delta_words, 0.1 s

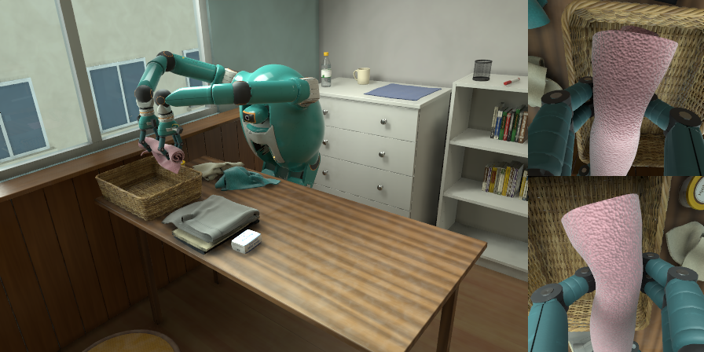R -517 599 1743, -1 100 0, 66 1 75, 17, tips 0 -18 145, 12 16 146, -12 16 146. L -412 599 1638, 0 100 0, -66 0 -75, 13, tips 0 19 145, 12 -10 146, -12 -12 147. Base. Camera 1557, -2 40 92, 100 6 0

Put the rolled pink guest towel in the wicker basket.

R left 11 down 21 away 11 cw 1 close 15t500506498i500495498m500495498 L left 11 down 21 away 11 tipaway 0 close 13t500493498i500505498m500508497 B500500500
